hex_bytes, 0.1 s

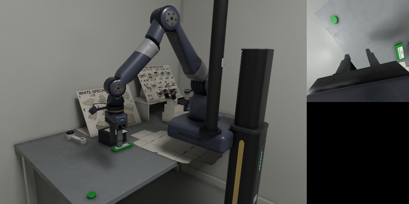R -144 349 801, 0 100 1, -56 -1 83, 51. Base. Camera 1265, 0 22 97, 100 -2 0

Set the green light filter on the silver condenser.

87D7BC8378008008008A4800800800
